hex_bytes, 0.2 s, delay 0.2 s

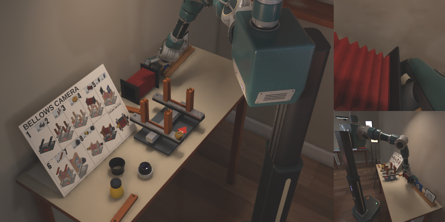R -59 1277 1649, 1 100 1, -58 0 82, 40, tips 15 19 124, 23 74 126, 6 74 125, -10 40 66, -22 39 59. Base. Camera 1293, 0 67 74, 100 0 0

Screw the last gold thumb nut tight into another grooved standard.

8007FF806800800800B778017F880B8007D880A8007D780A80080082180080080D800800800
